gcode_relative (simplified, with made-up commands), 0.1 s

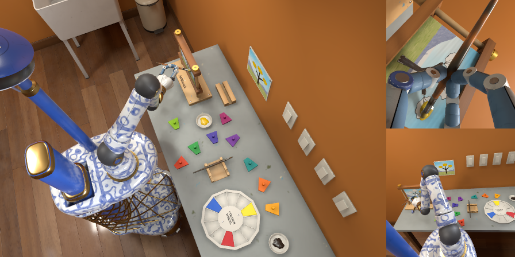R 470 395 991, 71 70 -11, 0 15 99, 4, tips 0 -14 145, 5 6 142, -5 6 142. Base. Camera 310 -584 2285, 9 42 -90, 93 -36 -8

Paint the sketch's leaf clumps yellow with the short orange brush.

G91 G1 X0.0 Y1.7 Z-1.6 A0.0 B0.0 C0.0 S5.9
